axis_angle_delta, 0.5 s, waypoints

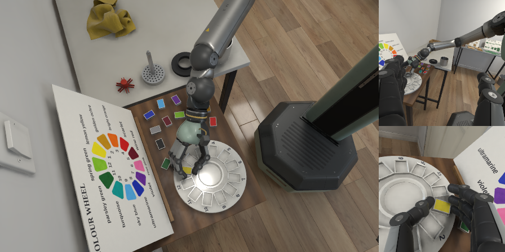R 686 -289 41, 69 46 -57, 71 -58 39, 23, tips 0 -22 145, 23 19 147, 0 19 147, -23 22 147. L 516 87 327, -24 -97 -7, -97 23 10, 126, tips 0 76 145, 23 -74 147, 0 -74 147, -23 -74 147. Camera 788 -184 748, -27 -26 -93, -69 72 0

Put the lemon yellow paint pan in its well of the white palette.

right position: -0.1 0.0 1.4; gripper: 3.0; thumb: 0.0 -0.3 0.0; index: 0.0 0.4 0.0; middle: 0.0 0.4 0.0; ring: 0.0 0.1 0.0
left position: 0.0 0.0 0.0; rotation: -0.26 -0.96 -0.02 0.1
